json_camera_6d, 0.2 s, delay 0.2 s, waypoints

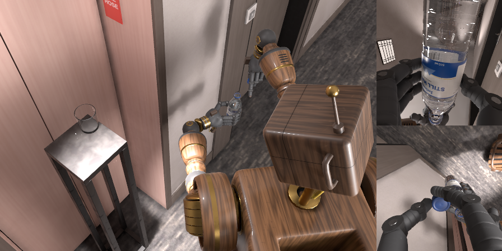R 278 -204 1555, -10 57 82, 10 82 -56, 26, tips 0 -20 145, 23 -3 143, 0 24 147, -23 87 141. L 214 -78 1635, 87 -41 28, -50 -71 50, 50, tips 0 37 145, 23 -31 146, 0 -32 146, -23 -32 146. Camera 2295, 2 -61 -79
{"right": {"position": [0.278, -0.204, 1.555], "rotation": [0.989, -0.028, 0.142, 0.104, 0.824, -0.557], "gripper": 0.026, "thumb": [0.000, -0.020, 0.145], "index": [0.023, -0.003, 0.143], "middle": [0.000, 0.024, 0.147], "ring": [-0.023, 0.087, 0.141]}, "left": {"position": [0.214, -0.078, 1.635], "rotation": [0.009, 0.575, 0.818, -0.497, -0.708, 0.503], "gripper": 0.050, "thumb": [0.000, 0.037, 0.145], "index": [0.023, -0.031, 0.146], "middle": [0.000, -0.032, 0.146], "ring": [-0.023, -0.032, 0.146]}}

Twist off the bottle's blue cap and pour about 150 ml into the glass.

{"right": {"position": [0.278, -0.204, 1.554], "rotation": [0.990, -0.029, 0.142, 0.104, 0.824, -0.557], "gripper": 0.010, "thumb": [0.000, -0.010, 0.142], "index": [0.023, -0.003, 0.143], "middle": [0.000, 0.007, 0.141], "ring": [-0.023, 0.088, 0.141]}, "left": {"position": [0.164, -0.063, 1.526], "rotation": [0.162, 0.610, 0.775, -0.217, -0.745, 0.631], "gripper": 0.037, "thumb": [0.000, 0.017, 0.140], "index": [0.023, -0.021, 0.144], "middle": [0.000, -0.020, 0.144], "ring": [-0.023, -0.022, 0.144]}}
